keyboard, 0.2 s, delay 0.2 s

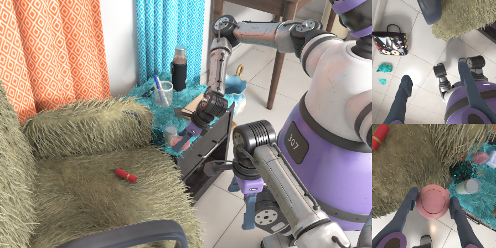R 15 916 1062, -51 85 11, 27 4 96, 68. L 160 725 612, 0 100 0, -19 0 98, 100. Camera 1054, 2 62 78, 100 -4 0

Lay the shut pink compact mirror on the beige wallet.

R> d13 f3 w54 e5 l1 x10
